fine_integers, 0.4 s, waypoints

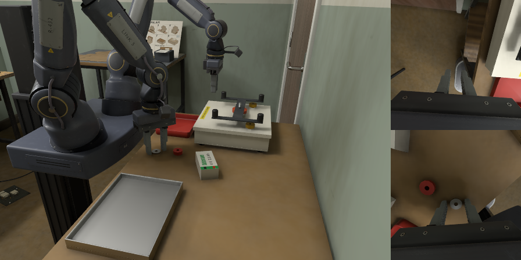R 307 -135 864, 0 0 -100, -71 -70 0, 37. L 411 258 941, 0 0 -100, 0 -100 0, 22. Base. Camera 572 -795 1254, -20 88 -43, 97 22 1
30655,-13497,86430,28962,-12130,-31,3669,41146,25849,94066,-31391,62,8,2152,0,0,0

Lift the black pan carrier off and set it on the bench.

38295,-7317,96304,26781,-16376,-30,4369,41146,25835,94096,-31401,62,3,2152,2,5,4
